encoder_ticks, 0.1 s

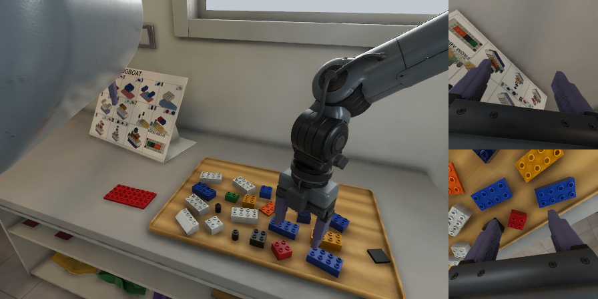R joints 74 93 -122 133 -50 -30 -10, 185 -391 79, 0 0 -100, -78 -63 0, 73. L joints 43 -10 -3 66 -16 -110 24, 631 113 209, 0 0 -100, 0 100 0, 94. Torso joints 683. Base. Camera -158 -197 451, 87 -10 -47, -11 -99 2
2886,3106,661,3565,1477,1704,1932,73,2539,1929,2012,2798,1871,791,2322,94,683,0,0,2048

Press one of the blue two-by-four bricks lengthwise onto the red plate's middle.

2870,3199,655,3540,1523,1738,1731,73,2540,1929,2012,2797,1871,791,2323,94,683,0,0,2048
